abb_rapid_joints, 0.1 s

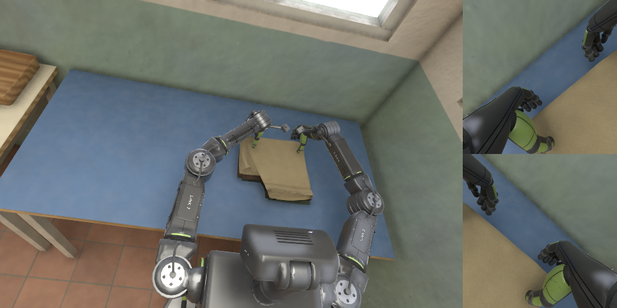R joints 91 31 -82 56 -99 66 -164, 678 -218 63, -10 4 -99, 98 18 -9, 66, tips 15 6 124, 21 87 125, 4 88 126, -12 88 122, -28 89 109. L joints 96 0 -94 44 76 -67 46, 666 -24 64, -9 -4 -99, -99 6 9, 66, tips 15 -6 124, 21 -87 125, 4 -88 125, -12 -88 121, -27 -88 109. Torso joints 267. Base. Camera -97 201 983, 58 -11 -81, 7 -98 18
T_ROB_R: MoveAbsJ [91.0,30.5,-82.4,55.8,-99.4,65.7,-163.5], vmax, fine, tool0;
T_ROB_R: g_MoveTo 66.2;
T_ROB_R: Set_thumb [15.0,6.3,124.3];
T_ROB_R: Set_index [20.8,87.4,125.3];
T_ROB_R: Set_middle [3.8,87.5,125.6];
T_ROB_R: Set_ring [-12.4,87.5,121.6];
T_ROB_R: Set_little [-27.8,89.5,109.1];
T_ROB_L: MoveAbsJ [96.1,-0.4,-93.6,44.2,76.4,-66.6,46.0], vmax, fine, tool0;
T_ROB_L: g_MoveTo 66.2;
T_ROB_L: Set_thumb [15.1,-6.1,124.2];
T_ROB_L: Set_index [21.0,-87.1,125.3];
T_ROB_L: Set_middle [3.9,-87.6,125.0];
T_ROB_L: Set_ring [-12.3,-87.8,121.2];
T_ROB_L: Set_little [-27.0,-88.2,109.5];
Set_torso [266.9];
Set_base [0.0,0.0,0.0];

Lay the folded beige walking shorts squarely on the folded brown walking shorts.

T_ROB_R: MoveAbsJ [91.0,30.8,-82.4,56.4,-99.9,65.2,-163.1], vmax, fine, tool0;
T_ROB_R: Set_thumb [15.1,6.5,124.3];
T_ROB_R: Set_index [20.9,87.9,125.5];
T_ROB_R: Set_middle [3.8,88.1,125.3];
T_ROB_R: Set_ring [-12.0,86.8,122.1];
T_ROB_R: Set_little [-27.7,89.7,109.1];
T_ROB_L: MoveAbsJ [96.1,-0.1,-93.7,44.9,75.9,-66.2,46.7], vmax, fine, tool0;
T_ROB_L: g_MoveTo 66.1;
T_ROB_L: Set_thumb [15.3,-5.8,124.4];
T_ROB_L: Set_index [21.2,-87.7,125.5];
T_ROB_L: Set_middle [4.4,-88.0,125.1];
T_ROB_L: Set_ring [-12.2,-87.8,121.2];
T_ROB_L: Set_little [-27.3,-90.1,108.8];
Set_base [0.1,0.1,0.0];
